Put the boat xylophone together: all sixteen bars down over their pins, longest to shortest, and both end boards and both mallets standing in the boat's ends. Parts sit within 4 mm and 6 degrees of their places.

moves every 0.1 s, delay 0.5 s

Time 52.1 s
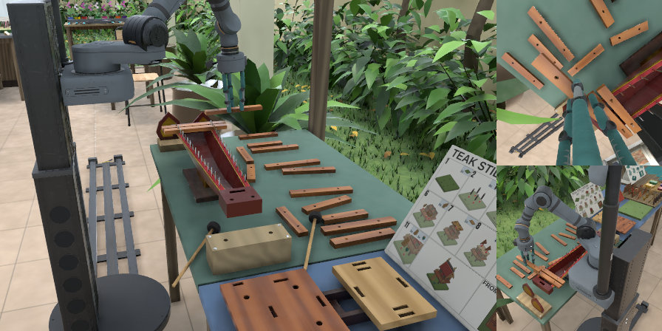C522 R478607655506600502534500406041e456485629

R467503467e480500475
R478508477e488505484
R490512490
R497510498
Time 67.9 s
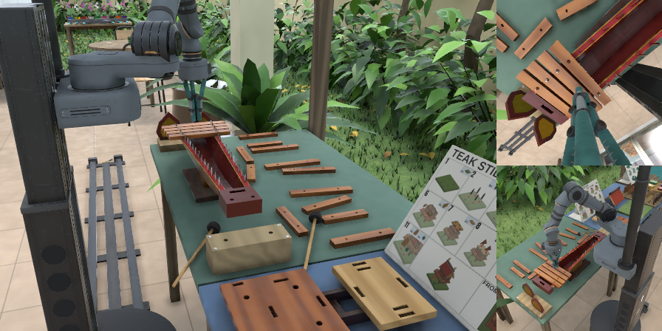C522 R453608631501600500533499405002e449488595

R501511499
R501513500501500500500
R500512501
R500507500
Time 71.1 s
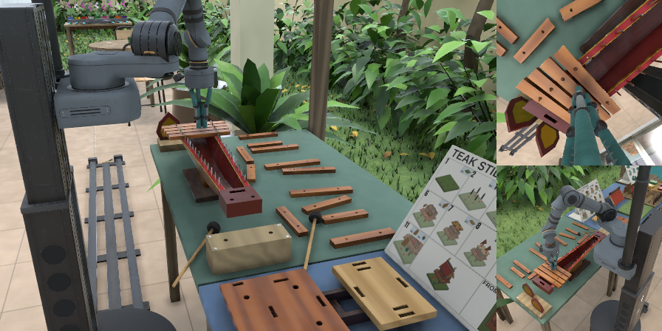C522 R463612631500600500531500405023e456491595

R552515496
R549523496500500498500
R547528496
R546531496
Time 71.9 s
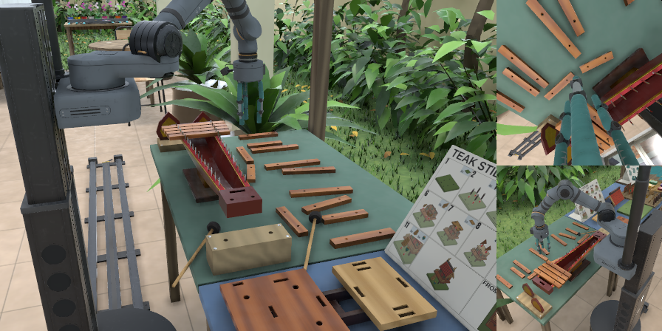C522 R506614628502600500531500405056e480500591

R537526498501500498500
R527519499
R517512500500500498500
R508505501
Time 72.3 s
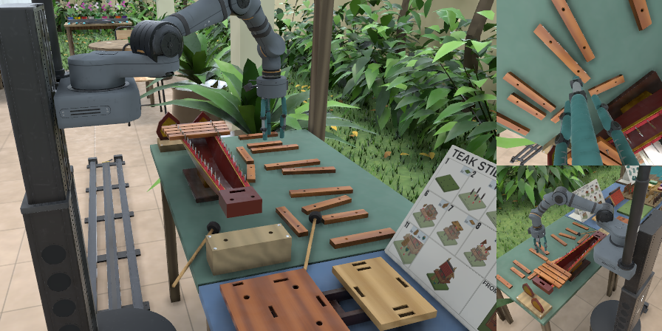C522 R524625626502600501530500405056e492517592

hold
hold
hold
R500506500
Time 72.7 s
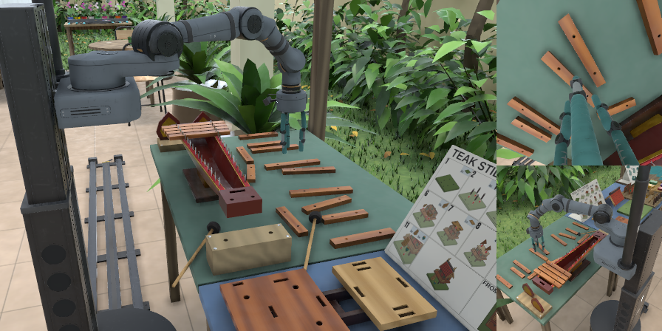C522 R538635625503600501530500405056e498530592

R499514501
R499522501501500499500
R499525501
R500522500
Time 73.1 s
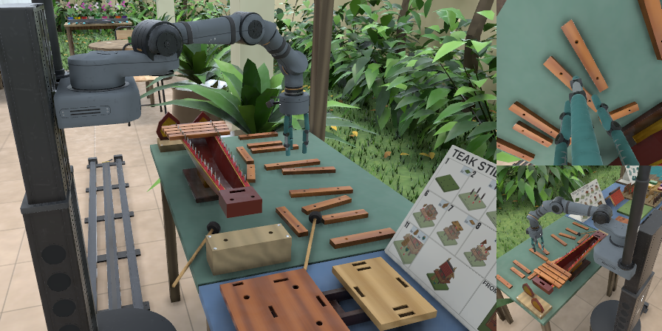C522 R539636625504600501530500405056e498530592

R500515500
R500507500
R500502500
hold
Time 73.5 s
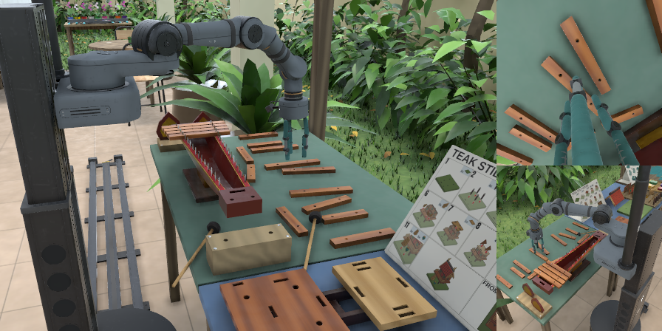C522 R539643626505600502530500405056e498537593

R500500500500500500474
hold
hold
hold
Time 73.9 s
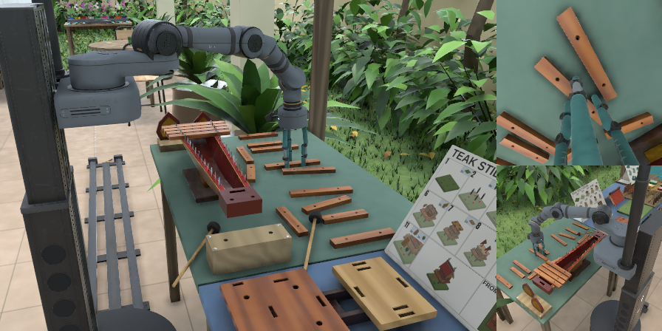C522 R539648626505600502530500405056e498540593

hold
hold
hold
hold
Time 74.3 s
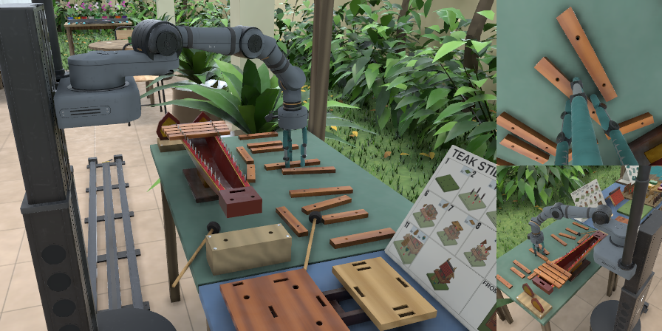C522 R539648626505600502530500405042e498540593

hold
hold
R500494500
R500486500
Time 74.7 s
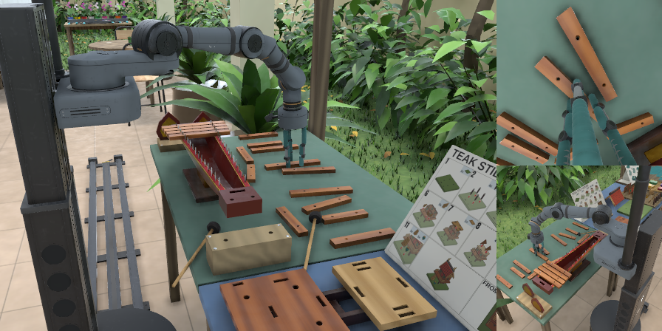C522 R539648626505600502530500405041e498540593

R498473500
R495462499
R487456498
R477455497e487454491
R468459496
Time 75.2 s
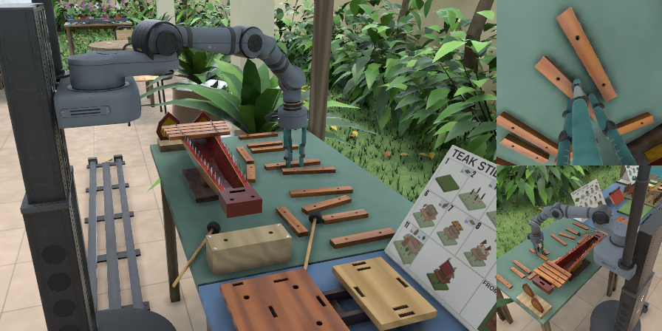C522 R539646626506600502530500405041e498538593

R462463494
R458468494
R455471495499499502500
R452476494
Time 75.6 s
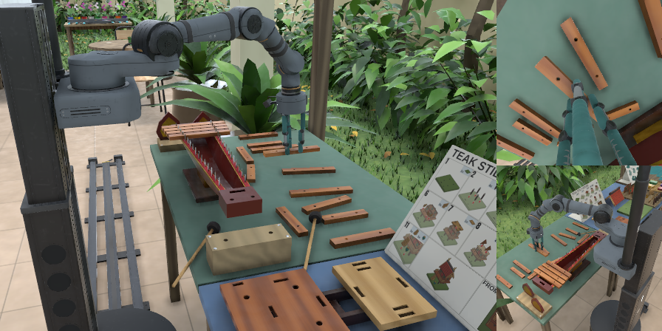C522 R535631625506600503530501405041e495519590

R450481494
R449486493
R448491493
R447496493499499501500
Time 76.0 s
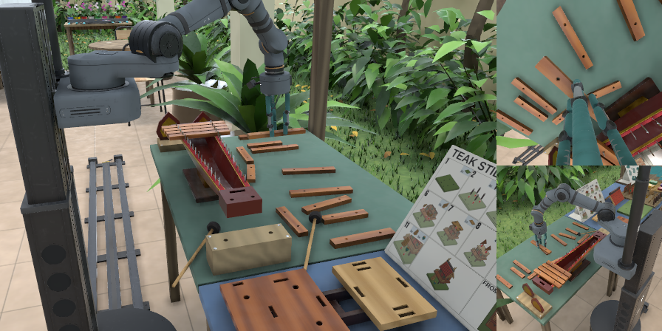C522 R519615623506600503530501405041e484500586

R447499493
R447500493
R447500493
R451501494
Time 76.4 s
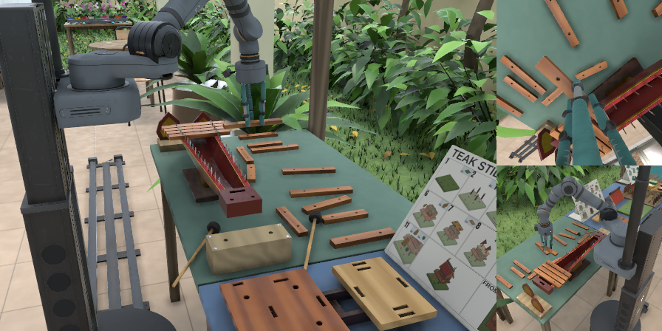C522 R494607619506600502531500405041e471489583

R458503495
R474507497500499501500
R488511499
R497508500
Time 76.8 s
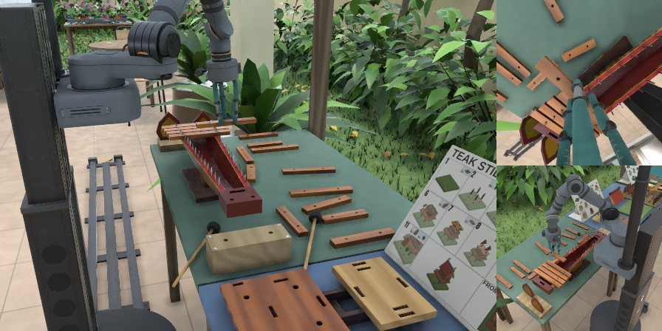C522 R474607615506600502532500405041e458484583

R500503500
hold
hold
R500504500
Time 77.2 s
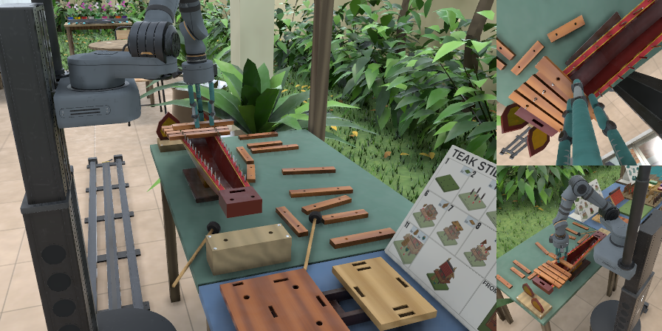C522 R459609613506600502532500405041e451484584

R500508499
R500511500
R500512500
R500511500
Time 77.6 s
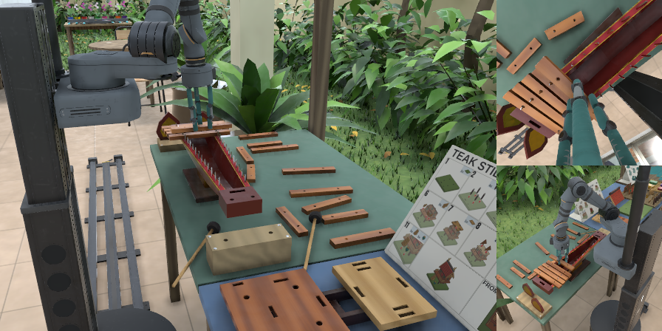C522 R459610613505600502532500405041e451484585

R500509500
R500505500
hold
hold
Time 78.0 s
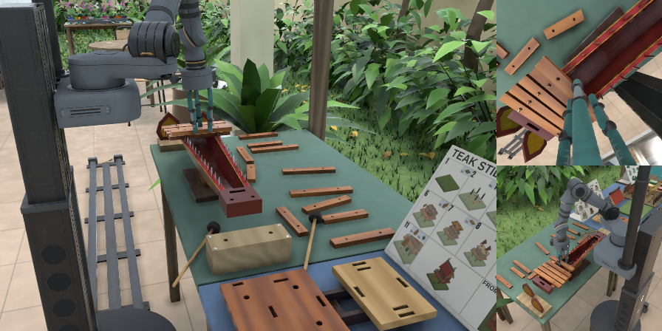C522 R459614613505600501532500405041e452487587

R500500500500500501510
R500500500500500501508
R500500500500500500500
hold
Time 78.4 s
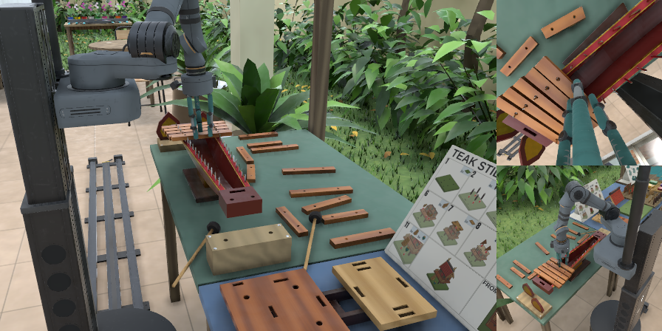C522 R459617613505600502532500405041e452489588

hold
hold
hold
hold
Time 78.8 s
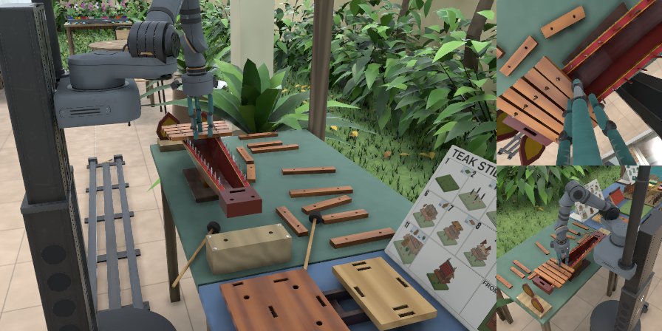C522 R459617613504600502532500405041e453489588

R500497500
R500491500
R507485496500501500507
R520482490
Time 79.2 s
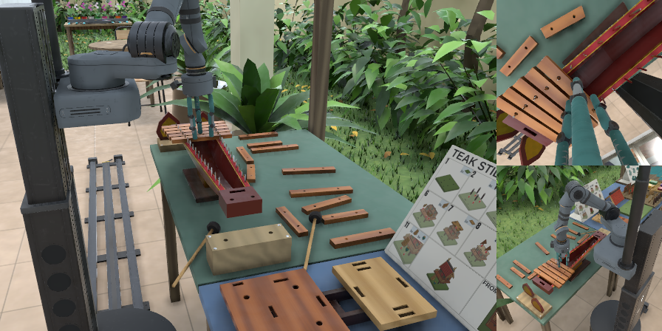C522 R459617613505600502532500405049e452489588

R533484484499501501500
R542489480499502501500e525496477
R547494478
R548497476500502500500
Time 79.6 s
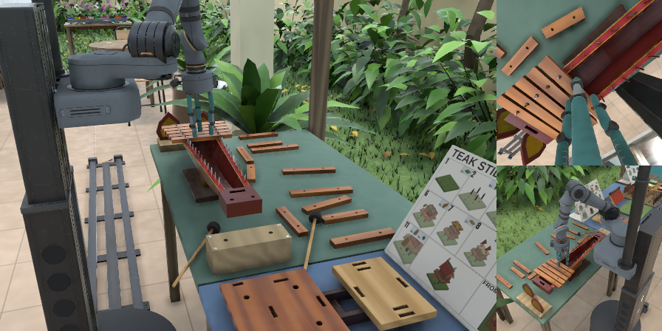C522 R461612612505600502532500405054e453486586

R548501477500502500500
R549504478500502500500
R548508477499502500500
R547512477499502500500
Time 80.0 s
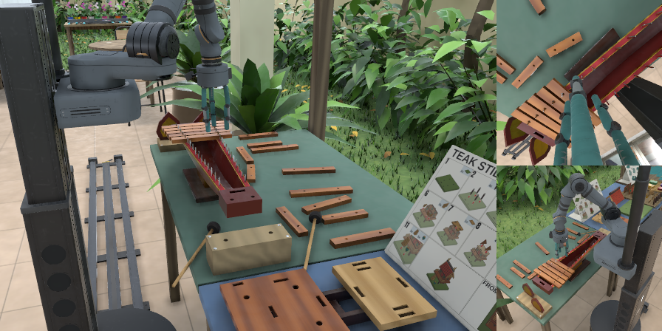C522 R477608605504600501530500405056e463484576

R546515478500502500500
R545518478500502500500
R545520478500502500500
R544521479500502500500
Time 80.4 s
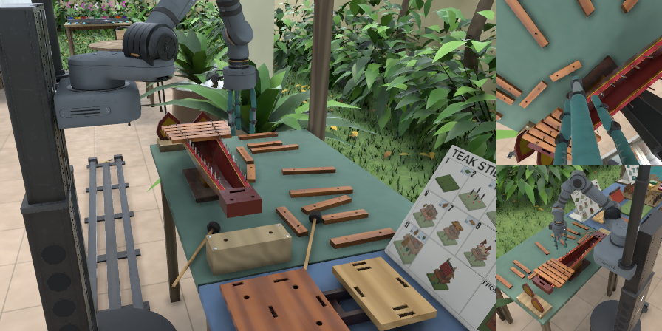C522 R501611594502600501526500404056e476487569

R544521479500502499500
R544521479499502499500
R544521479499502499500
R545521480500502500500
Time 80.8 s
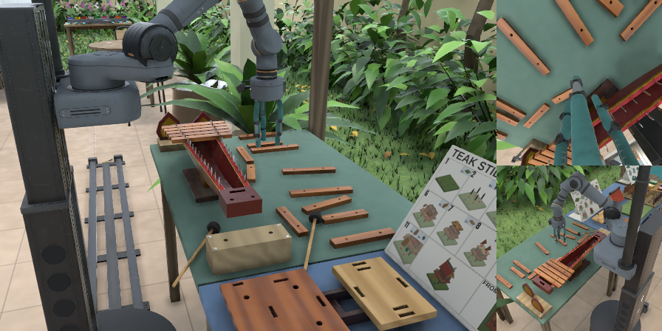C522 R521619585500600501523501403056e490496564

R543520480500502500500
R539519482500502499500
R531515486
R521510491500501499500
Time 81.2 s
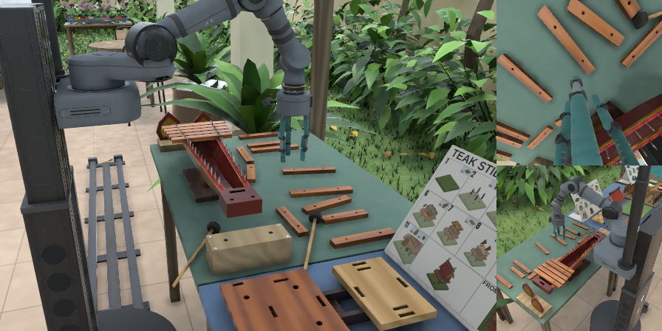C522 R538627577500600500521500402056e503509559

R512505496
hold
hold
hold
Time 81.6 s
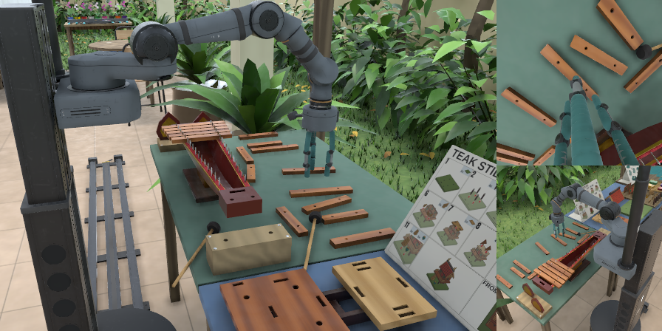C522 R554635569499600500518501402056e511525554

hold
R500506501
R500513501499500499500
R500521501
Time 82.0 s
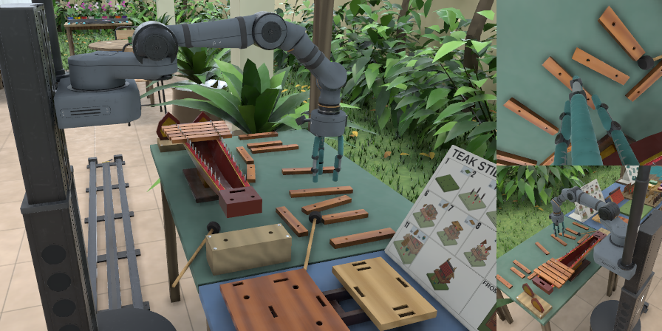C522 R557636568499600500518501402056e512528554

R500525502
R500522501
R501515500
R500507500
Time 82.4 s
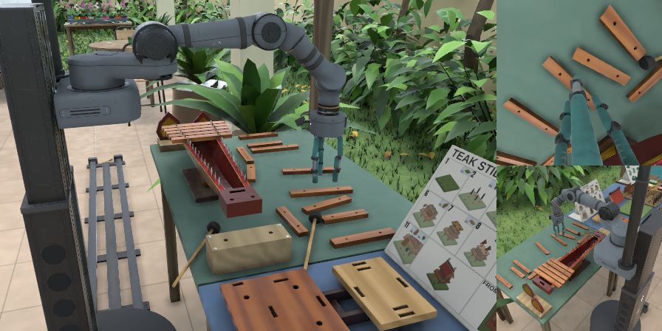C522 R557640569500600500518500402056e512530554

hold
hold
R501500500500500500474
hold
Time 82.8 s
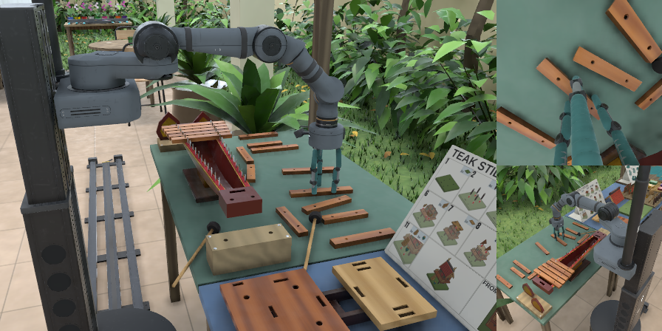C522 R557648569500600499518499402056e512538555

hold
hold
hold
hold
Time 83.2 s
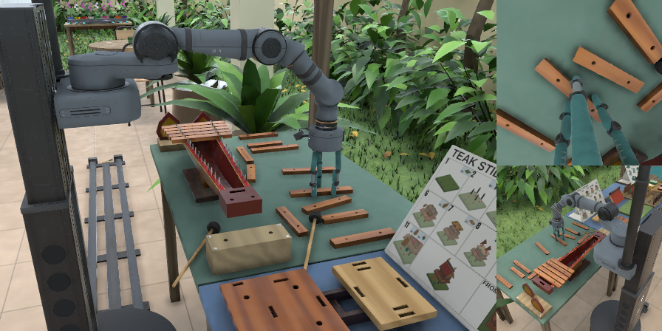C522 R557648569500600499518499402055e512539555

hold
hold
hold
hold
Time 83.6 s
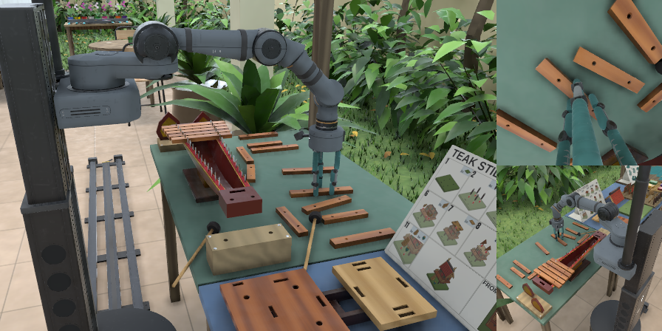C522 R557648569500600499518499402041e512539555

R500493500
R499484500
R497470501
R493460503500499500500
R483455507
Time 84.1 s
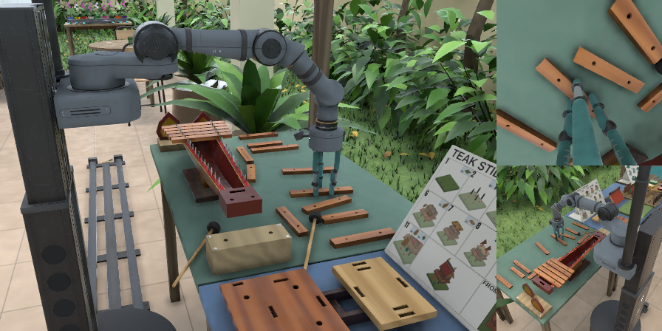C522 R557648569500600499518499402041e512539555

R471457511500499501500e482451501
R463461514500498501500
R458466516500497501500
R455470518
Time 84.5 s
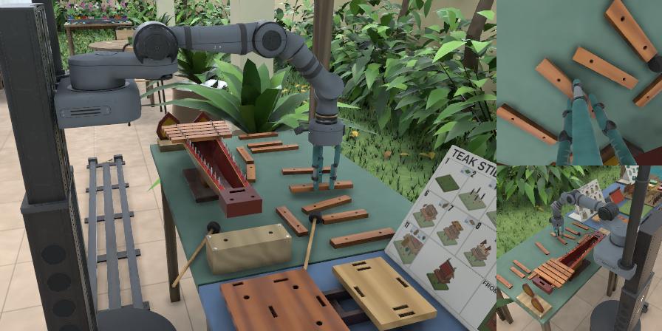C522 R557639569501600500518499402041e511526555

R454473519500498502500
R452477519500498502500
R450481519500498502500
R449486520500497501500
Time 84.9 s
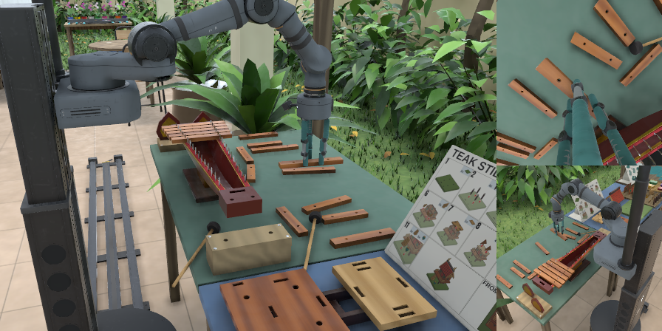C522 R544621574502600500521500402041e502505556

R448491521
R447495521500498501500
R447498521500497502500
R447500521
